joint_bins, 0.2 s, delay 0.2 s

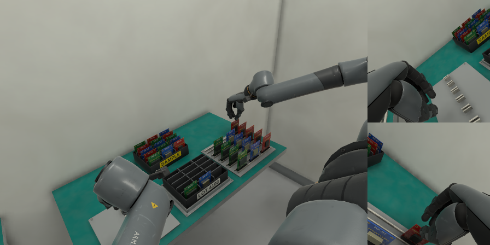R joints 71 49 -87 79 53 -35 54, 737 -140 115, 7 3 -100, 97 24 8, 7, tips 17 35 123, 25 59 125, 6 58 124, -13 40 66. L joints -50 82 25 136 36 -48 62, 435 418 177, 7 2 -100, -97 -24 -8, 10, tips 16 -34 123, 25 -60 124, 6 -60 124, -13 -40 67. Torso joints 691. Camera 1 404 643, 79 -32 -52, -42 -90 -9

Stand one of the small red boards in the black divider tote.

128 128 128 127 128 129 127 19 128 128 128 128 128 128 128 128 128 128 128 128 128 128 128 128 128 128 128 24 128 128 128 128 128 128 128 128 128 128 128 128 128
